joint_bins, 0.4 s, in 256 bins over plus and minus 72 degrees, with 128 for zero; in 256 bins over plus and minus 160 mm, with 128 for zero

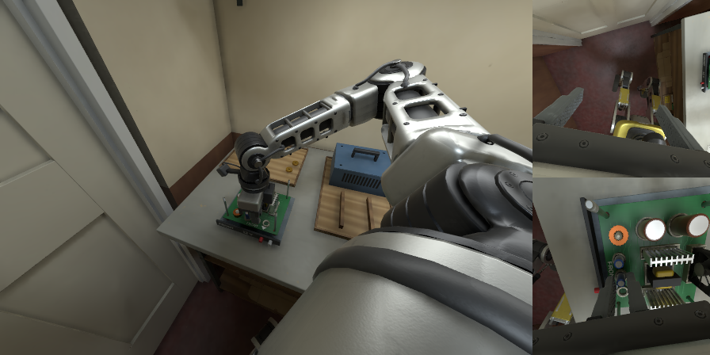R joints 102 62 -119 127 -97 72 31, 337 -236 48, 0 -1 -100, 57 -82 0, 17. L joints 154 50 -111 116 -41 100 -116, 282 192 366, 0 0 -100, 0 -100 0, 110. Torso joints 352. Base. Head -42 42. Camera 102 -57 452, 55 -50 -67, -67 -74 0

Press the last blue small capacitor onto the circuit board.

141 135 138 127 144 142 122 44 128 128 128 128 128 128 128 255 128 128 128 128 128 128
